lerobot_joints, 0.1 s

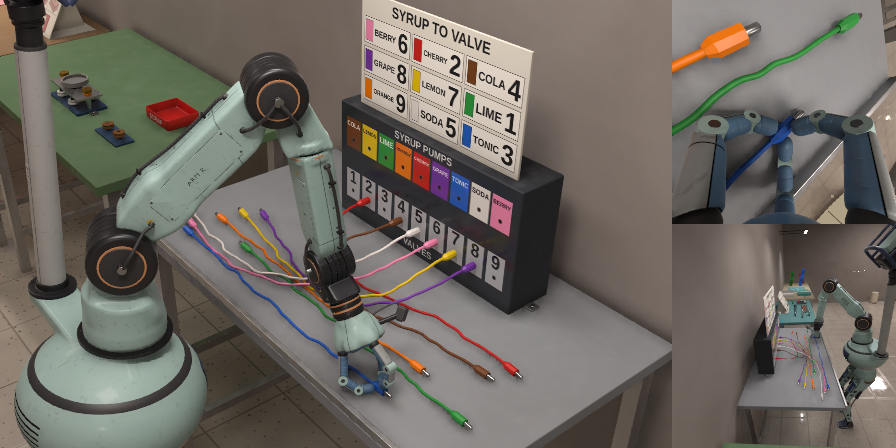R joints 25 35 131 72 -28 48, 317 -292 6, 4 -55 -84, -84 -47 27, 17, tips 0 -16 132, 15 9 130, -13 9 132. Torso joints 305. Base. Camera -477 -1204 1101, 52 68 -52, 79 -61 0
{"j1.pos": 25.2, "j2.pos": 35.5, "j3.pos": 131.5, "j4.pos": 71.8, "j5.pos": -27.8, "j6.pos": 48.5, "grip.pos": 12, "thumb_x.pos": 0.0, "thumb_y.pos": -16.2, "thumb_z.pos": 131.6, "index_x.pos": 15.2, "index_y.pos": 8.9, "index_z.pos": 130.1, "middle_x.pos": -12.8, "middle_y.pos": 8.8, "middle_z.pos": 131.5, "t1.pos": 305.3, "forward.pos": 0.0, "left.pos": 0.0, "turn_left.pos": 0.0}

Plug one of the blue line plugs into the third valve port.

{"j1.pos": 21.1, "j2.pos": 36.7, "j3.pos": 133.3, "j4.pos": 69.7, "j5.pos": -37.4, "j6.pos": 55.0, "grip.pos": 1, "thumb_x.pos": 0.0, "thumb_y.pos": -14.8, "thumb_z.pos": 131.0, "index_x.pos": 12.6, "index_y.pos": 7.0, "index_z.pos": 130.3, "middle_x.pos": -9.7, "middle_y.pos": 6.1, "middle_z.pos": 129.4, "t1.pos": 305.1, "forward.pos": 0.0, "left.pos": 0.0, "turn_left.pos": 0.0}
